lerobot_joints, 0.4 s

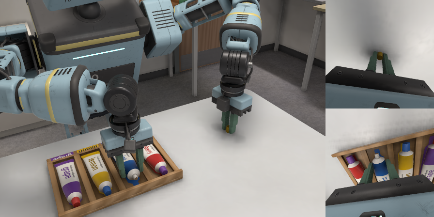R joints 126 16 -95 81 -83 88 -115, 555 -51 38, 0 0 -100, 0 -100 0, 36. L joints -23 137 39 107 113 -62 148, 498 284 16, 0 -1 -100, 98 21 0, 16. Torso joints 382. Base. Camera 1117 -204 553, -78 35 -51, 43 90 -5
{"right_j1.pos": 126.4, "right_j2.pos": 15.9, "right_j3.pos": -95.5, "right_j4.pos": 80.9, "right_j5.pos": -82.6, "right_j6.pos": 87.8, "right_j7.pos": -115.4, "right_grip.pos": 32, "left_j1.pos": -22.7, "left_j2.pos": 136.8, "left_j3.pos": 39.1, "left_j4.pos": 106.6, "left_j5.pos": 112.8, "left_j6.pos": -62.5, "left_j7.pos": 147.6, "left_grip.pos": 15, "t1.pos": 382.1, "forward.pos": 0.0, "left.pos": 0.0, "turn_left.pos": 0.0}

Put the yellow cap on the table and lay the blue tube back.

{"right_j1.pos": 125.7, "right_j2.pos": 15.7, "right_j3.pos": -95.7, "right_j4.pos": 80.4, "right_j5.pos": -82.7, "right_j6.pos": 87.6, "right_j7.pos": -115.7, "right_grip.pos": 47, "left_j1.pos": -22.8, "left_j2.pos": 136.8, "left_j3.pos": 39.1, "left_j4.pos": 106.6, "left_j5.pos": 112.8, "left_j6.pos": -62.4, "left_j7.pos": 147.6, "left_grip.pos": 8, "t1.pos": 382.3, "forward.pos": 0.0, "left.pos": 0.0, "turn_left.pos": 0.0}
